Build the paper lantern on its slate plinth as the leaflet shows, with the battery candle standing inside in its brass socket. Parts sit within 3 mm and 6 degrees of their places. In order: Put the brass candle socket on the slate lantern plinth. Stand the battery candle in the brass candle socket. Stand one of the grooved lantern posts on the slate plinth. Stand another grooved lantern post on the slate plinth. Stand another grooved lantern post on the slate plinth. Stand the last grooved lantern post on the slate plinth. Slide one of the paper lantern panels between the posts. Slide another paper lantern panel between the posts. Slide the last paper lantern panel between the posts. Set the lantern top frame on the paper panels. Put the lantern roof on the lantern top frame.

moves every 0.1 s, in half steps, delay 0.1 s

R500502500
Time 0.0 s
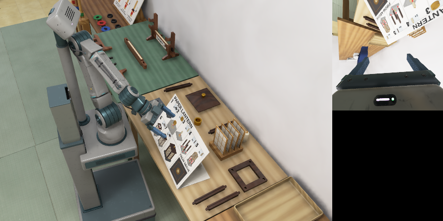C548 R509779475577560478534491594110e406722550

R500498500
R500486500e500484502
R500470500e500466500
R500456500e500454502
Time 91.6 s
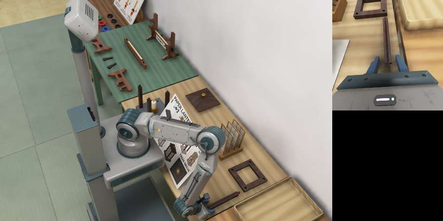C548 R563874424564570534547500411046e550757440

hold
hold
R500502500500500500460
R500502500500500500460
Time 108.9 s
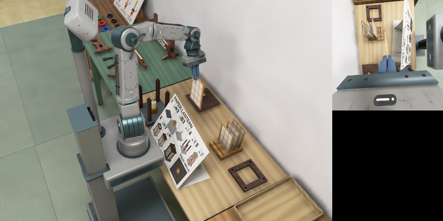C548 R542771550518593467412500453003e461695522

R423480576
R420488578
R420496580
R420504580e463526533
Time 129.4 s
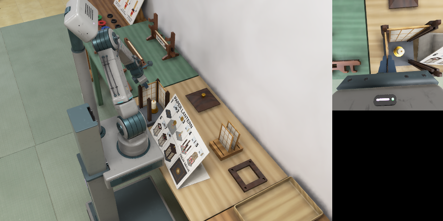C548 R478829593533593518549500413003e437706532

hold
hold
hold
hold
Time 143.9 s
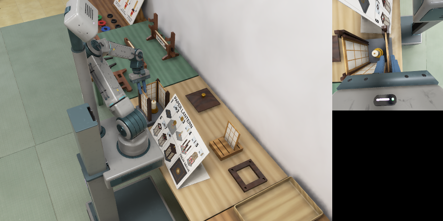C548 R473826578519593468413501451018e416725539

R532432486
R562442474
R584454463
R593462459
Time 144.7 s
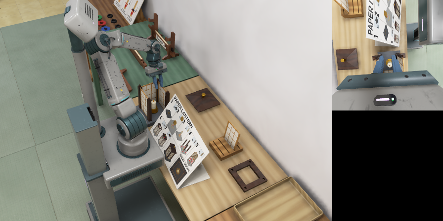C548 R499805567518593468412501452022e430710533

R597474455
R599476455
R599482455
R599488455500500500500
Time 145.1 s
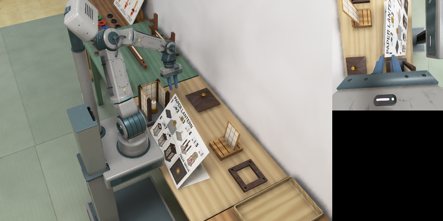C548 R519799558518593468412500452022e441706535

R599496455
R601506456
R599516455
R597526457500502498500
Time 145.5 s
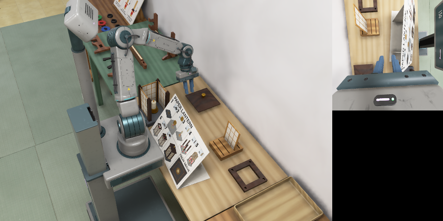C548 R540798548517593468412500452022e455706538

R595532455
R595538457
R595542459500500500500
R593546459
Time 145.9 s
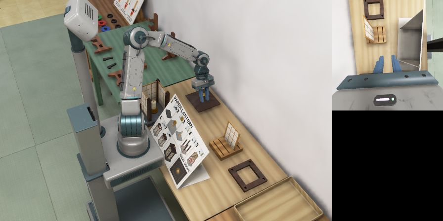C548 R560803539518593467412500453022e472710544

R591548458
R589552458
R586552460
R582552463
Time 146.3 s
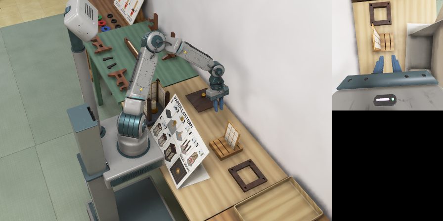C548 R579813530517593467412499453022e491718547

R573546466
R558538474500502498500
R539526483
R517514494
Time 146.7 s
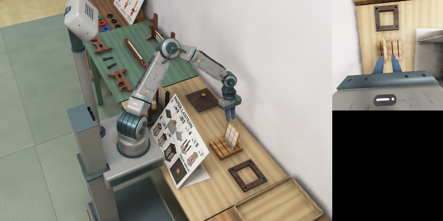C548 R594822523517593466411499454022e507726546

R504504499
hold
hold
R500514500
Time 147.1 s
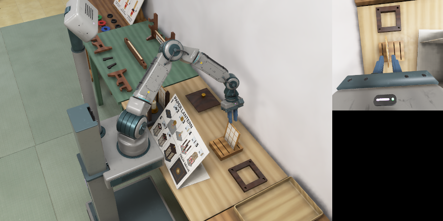C548 R596824522517593466411500454022e509728546

R500528498
R502538498500500502500
R502538498
R502534498502498500500
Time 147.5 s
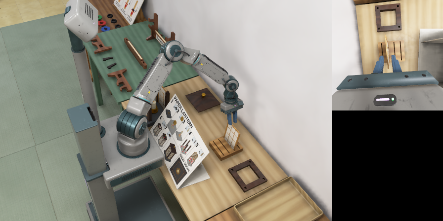C548 R596828522517593466411500454022e510730547

R501528496
R500520498
R500514500
hold
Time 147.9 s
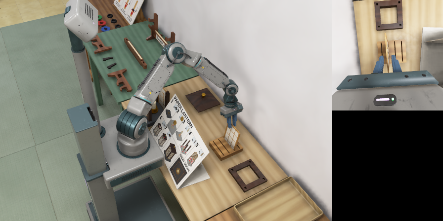C548 R597834522517593467412500453022e513732547

hold
R500502498500500500478
hold
hold
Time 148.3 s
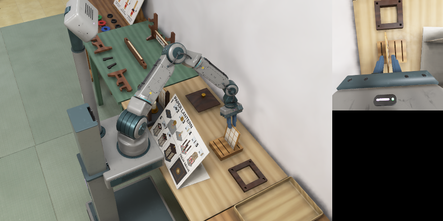C548 R597834522517593467412500453007e513733547

R500502500
R500500500
R500488500
R500474500
R500462500e484484500
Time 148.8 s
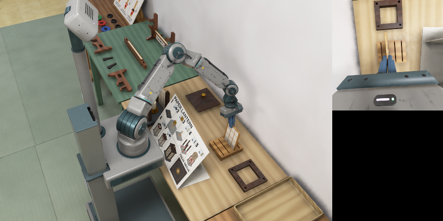C548 R597834521517593467411499453003e512732547

R502460500e484484500
R502464502e486482496
R502472500
R498484498
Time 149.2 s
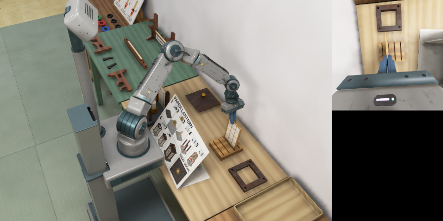C548 R597826522517593467412500453003e510729546

hold
R500502500
hold
R498498500500502500500
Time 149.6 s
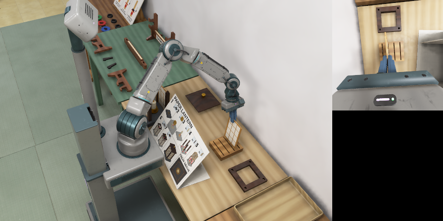C548 R597823522517593467412500453003e509728546

R489480505502508500500
R476458511502516500500
R463432519504524501500
R454414524506530501500
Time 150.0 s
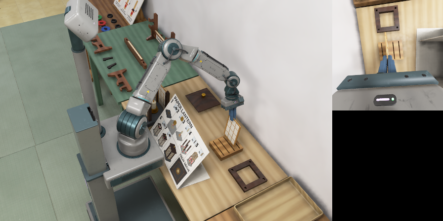C548 R595819523515593467409500458003e507725546

R448404525506534501500
R446402525506536501500
R446402527506536501500
R446402527504536503500
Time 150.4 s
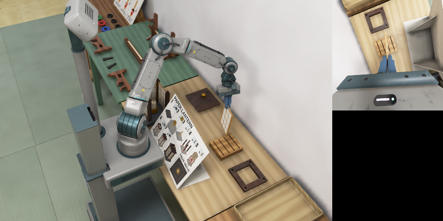C548 R584800528508595469402502480003e496717544

R443402528504536503500
R441404530504538503500e457476490
R435408531502538502500
R430412535501536504500
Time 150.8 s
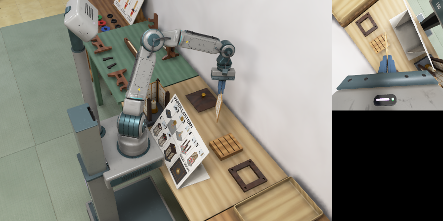C548 R573779534500596472400502506003e486710541

R424422540499536504500
R417432541499538504500
R406452547499538504500
R400470551497538504500
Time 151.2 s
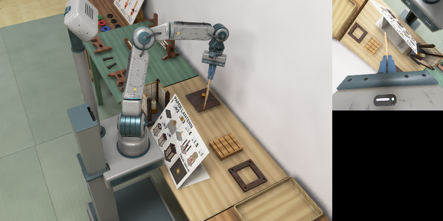C548 R557762541491596473405500532003e476706538

R396496552497538504500
R394516552497536504500
R396532552497536506500e431518517
R398538550495536505500
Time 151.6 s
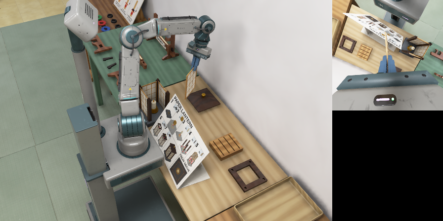C548 R536760552483596476417499556003e462705539

R402544551493536505500
R402548549494536503500
R406550547495534503500
R413548544495532505500
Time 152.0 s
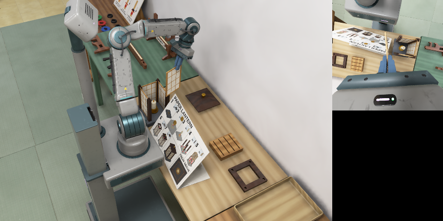C548 R515768562474594478434499576003e449711543

R430540535495526505500
R450530523495520503500
R474516512
hold
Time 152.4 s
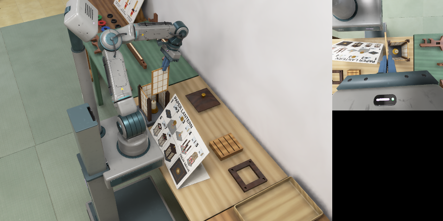C548 R500776570468593481450500587003e439717545

hold
hold
hold
hold
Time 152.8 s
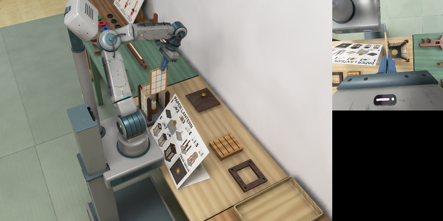C548 R499777571467593481451500587003e438717545

R500504498
R500508498
R502512498
R502514498
R502514500
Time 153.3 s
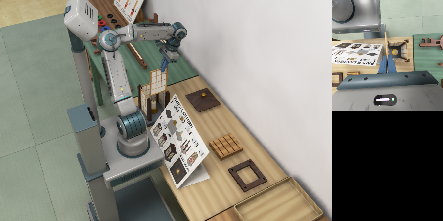C548 R499778570467593481451500587003e438717545

R500514500
R500514500
R500514500
R500514500
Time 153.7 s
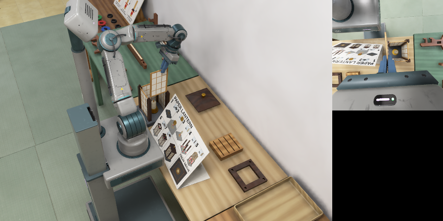C548 R500780570467593481451500587003e438718546

R500514500
R500512498
R500512498
R500514500
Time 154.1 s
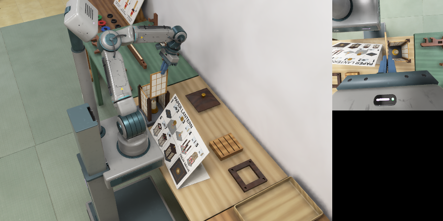C548 R500783570467593481451501587003e438719547

R500514500
R500514500
R500512500
R500510500
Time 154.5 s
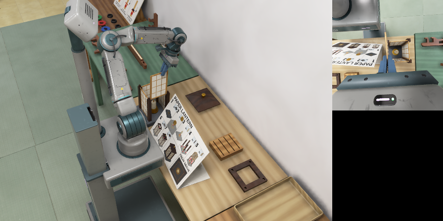C548 R500785570467593481451500587003e438720548

hold
hold
hold
R500520498500502498500
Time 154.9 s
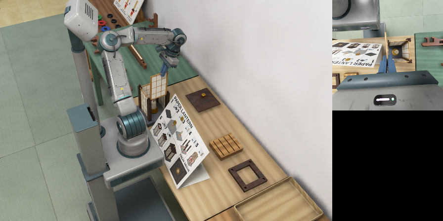C548 R499786571467593481451500587003e438720548

R498540498
R496552497502500498500
R496552497503500496500e488522512
R496556497
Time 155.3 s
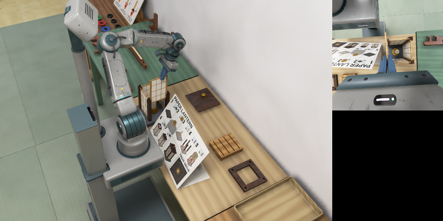C548 R499794570468593482452500587003e437722549

R498560498
R500564500
R502568498
R502570500
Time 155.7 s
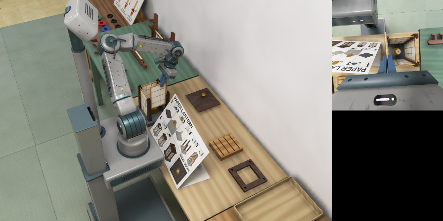C548 R499806570469593482452501588003e436728553

R502570500
R500568500e501536522
R500566498
R500556500
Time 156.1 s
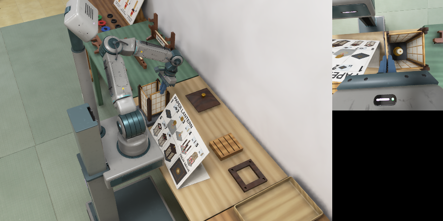C548 R499820570469593482452501588003e437735558

R502542500
R500530498
R500522500
R500514500
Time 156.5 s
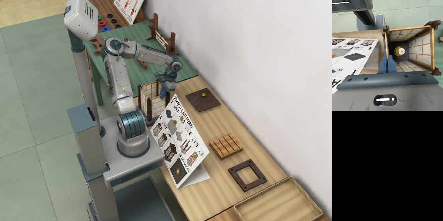C548 R499829570469593482452501588003e438740561

hold
hold
R500502500
hold
hold
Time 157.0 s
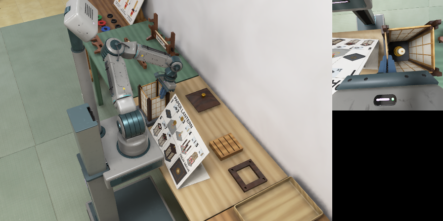C548 R499829570469593482452501588003e438740561

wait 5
R500502500500500500515
hold
hold
hold
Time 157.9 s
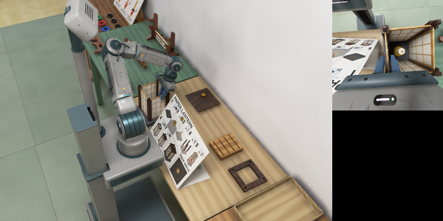C548 R499829570469593482452501588018e438740561

R500498500
R502480500
R504458499500500498538
R508436497502498498500
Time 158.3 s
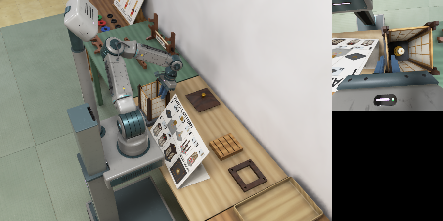C548 R499826570469593482452501588018e438739560

R514422490502492498500e500456474
R527412478502484498500e504452472
R540414461502476498500
R556430443502472498500
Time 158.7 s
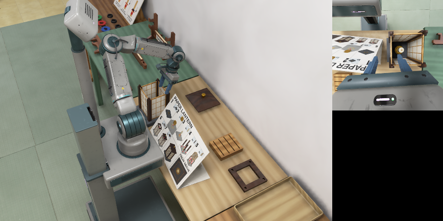C548 R503809567472594482445500584056e438730555

R568448431503472496500
R575466426503472496500
R578478422501472496500
R580488418501472496500
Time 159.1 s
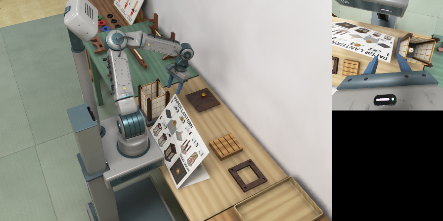C548 R517798553478595479429500571056e445720551

R580494418500472498500
R580498418500472498500
R580502420500472498500
R580506420501472496500e562490493
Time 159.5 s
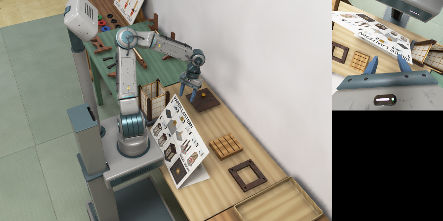C548 R534797536484596475417500555056e457715549

R580510418499472496500
R578516420499472496500
R578522420498472498500
R578530422498474498500
